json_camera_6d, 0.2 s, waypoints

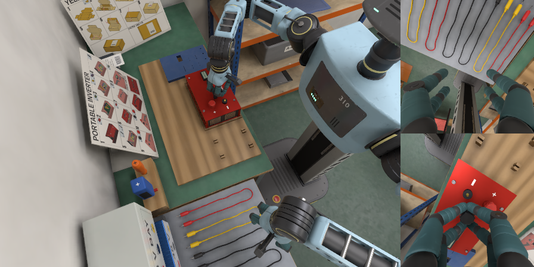R 74 -169 928, 6 43 90, -63 71 -30, 0, tips 18 -7 130, 19 6 130, -19 6 130, -19 -7 130. L 195 260 654, 6 43 90, -72 -60 34, 66, tips 18 41 131, 19 -41 131, -19 -41 131, -19 41 131. Base. Camera 896, -6 -43 -90
{"right": {"position": [0.074, -0.169, 0.928], "rotation": [0.773, 0.549, -0.317, -0.631, 0.714, -0.301], "gripper": 0.000, "thumb": [0.018, -0.007, 0.130], "index": [0.019, 0.006, 0.130], "middle": [-0.019, 0.006, 0.130], "ring": [-0.019, -0.007, 0.130]}, "left": {"position": [0.195, 0.260, 0.654], "rotation": [-0.689, 0.671, -0.274, -0.722, -0.603, 0.340], "gripper": 0.066, "thumb": [0.018, 0.041, 0.131], "index": [0.019, -0.041, 0.131], "middle": [-0.019, -0.041, 0.131], "ring": [-0.019, 0.041, 0.131]}, "base": [0.000, 0.000, 0.000]}

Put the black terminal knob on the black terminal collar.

{"right": {"position": [0.083, -0.163, 0.924], "rotation": [0.773, 0.549, -0.317, -0.631, 0.715, -0.301], "gripper": 0.000, "thumb": [0.018, -0.002, 0.129], "index": [0.019, -0.003, 0.127], "middle": [-0.019, -0.002, 0.127], "ring": [-0.019, 0.000, 0.127]}, "left": {"position": [0.195, 0.260, 0.654], "rotation": [-0.689, 0.671, -0.274, -0.722, -0.603, 0.339], "gripper": 0.066, "thumb": [0.018, 0.042, 0.131], "index": [0.019, -0.041, 0.131], "middle": [-0.019, -0.041, 0.131], "ring": [-0.019, 0.041, 0.131]}, "base": [0.000, 0.000, 0.000]}
